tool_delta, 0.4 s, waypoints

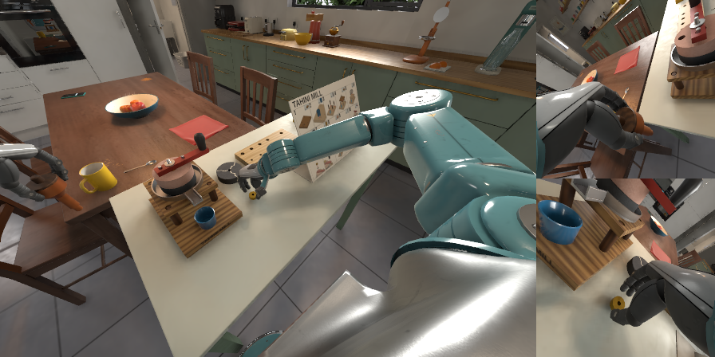R -55 462 391, 0 100 0, -77 0 64, 39, tips 15 20 124, 21 73 125, 4 74 125. L -503 303 278, 0 100 0, 2 0 -100, 46, tips 15 -14 125, 21 -74 125, 4 -75 125. Base. Camera 497, 0 71 70, 100 0 0

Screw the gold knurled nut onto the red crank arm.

R499501516500500500470t500507500i500488500m500489500 L500500500500500500485t501472494i499517496m500509498
